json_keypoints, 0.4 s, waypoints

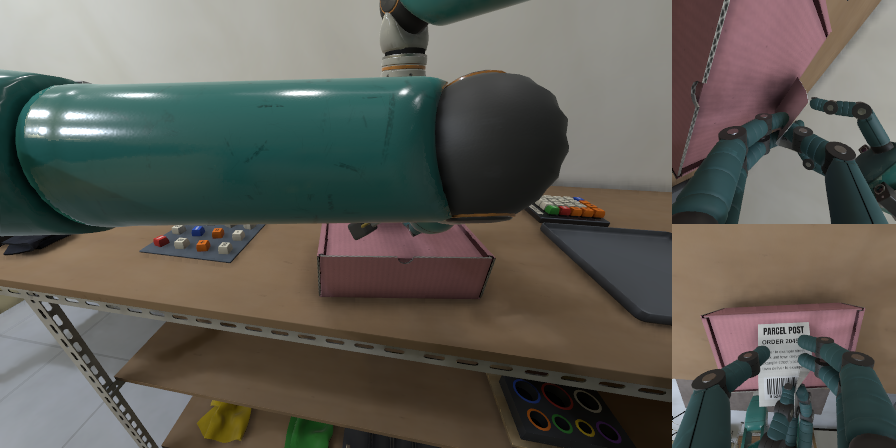R 601 -94 137, -3 -2 -100, -1 -100 2, 30, tips 0 -24 145, 12 23 147, -12 23 147. L 535 -100 131, 86 -12 -49, 48 47 74, 0, tips 0 6 144, 12 -3 146, -12 -4 146. Base. Head 0 28. Camera 199 0 275, 88 0 -47, 0 -100 0
{"right": {"points": [604.4, -92.2, 257.2, 601.2, -69.3, 136.8, 600.7, -119.5, 137.7], "thumb": [0.0, -24.2, 145.5], "index": [11.5, 23.0, 146.6], "middle": [-11.5, 23.3, 146.7]}, "left": {"points": [431.5, -85.6, 189.4, 540.0, -95.4, 138.1, 530.4, -104.7, 123.3], "thumb": [0.0, 5.8, 144.2], "index": [11.5, -2.5, 145.6], "middle": [-11.5, -4.4, 145.6]}, "base": [0.0, 0.0, 0.000], "head": [0.002, 0.489]}

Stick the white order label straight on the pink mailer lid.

{"right": {"points": [600.9, -92.6, 236.1, 597.7, -68.5, 115.9, 597.2, -119.0, 116.4], "thumb": [0.0, -23.9, 145.4], "index": [11.5, 23.1, 146.6], "middle": [-11.5, 23.2, 146.7]}, "left": {"points": [426.5, -84.7, 174.2, 535.8, -95.1, 124.7, 526.1, -104.6, 109.4], "thumb": [0.0, -2.8, 140.6], "index": [11.5, 2.1, 143.4], "middle": [-11.5, 4.4, 141.1]}, "base": [-0.2, 0.0, 0.000]}
